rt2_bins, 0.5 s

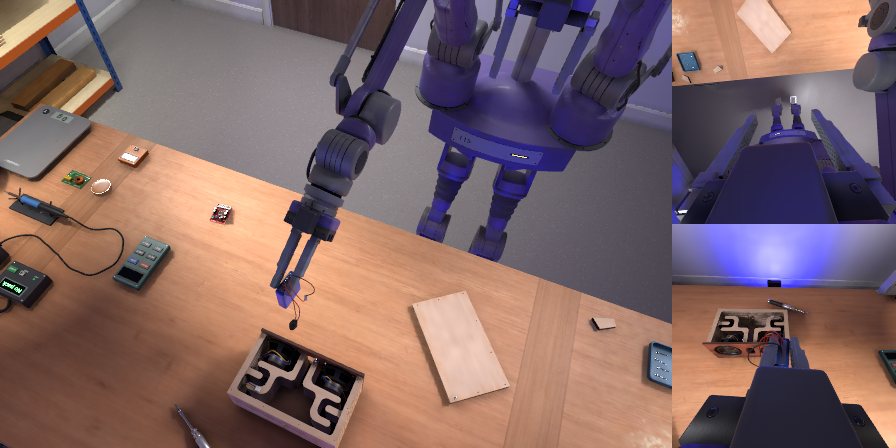R 744 -263 1028, 82 -9 -56, -12 -99 -1, 17. L 414 -9 1294, 0 0 -100, 0 -100 0, 80. Camera 1045 -37 1734, -52 -23 -82, -40 92 0

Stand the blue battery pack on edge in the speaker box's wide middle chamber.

0 197 155 155 128 128 139 255 128 128 128 128 128 128 0
